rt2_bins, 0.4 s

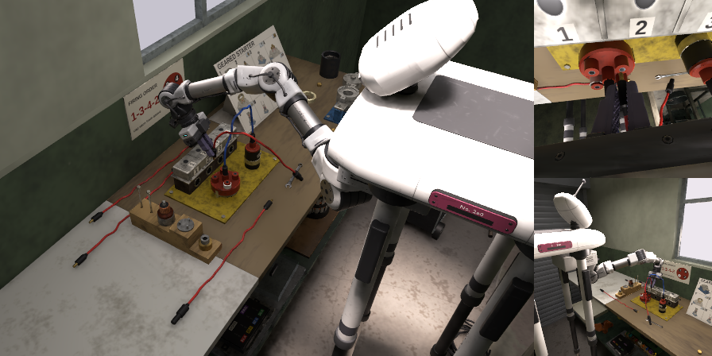R 744 -141 147, -56 -10 -82, 18 -98 0, 11. Base. Camera 30 824 1145, 34 -65 -68, -87 -49 4

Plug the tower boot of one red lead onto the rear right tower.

0 107 123 120 126 128 127 254 128 128 128
